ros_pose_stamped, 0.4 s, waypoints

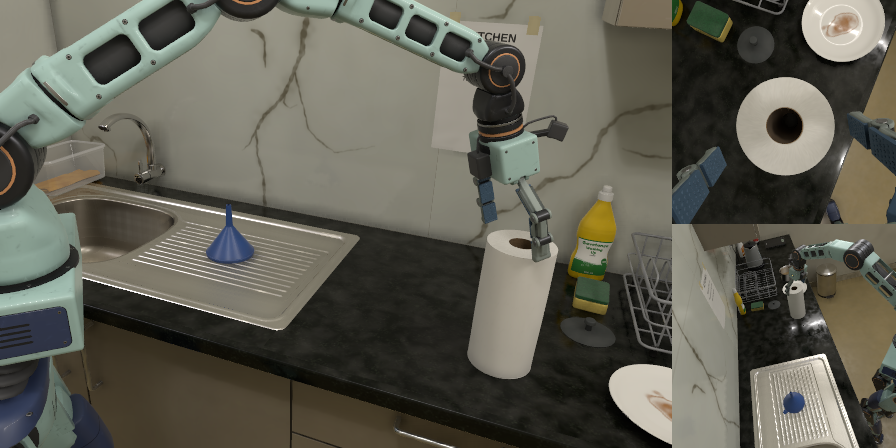R 741 -124 238, 29 -6 -95, -16 -99 1, 138. Camera 147 -717 594, 39 83 -40, 91 -41 4
pose: {position: {x: 0.7413, y: -0.1238, z: 0.2384}, orientation: {x: 0.986, y: -0.077, z: 0.150, w: 0.018}}
gripper: {position: 0.1376}

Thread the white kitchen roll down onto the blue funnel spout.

pose: {position: {x: 0.7597, y: -0.1300, z: 0.1780}, orientation: {x: 0.985, y: -0.081, z: 0.149, w: 0.019}}
gripper: {position: 0.1380}
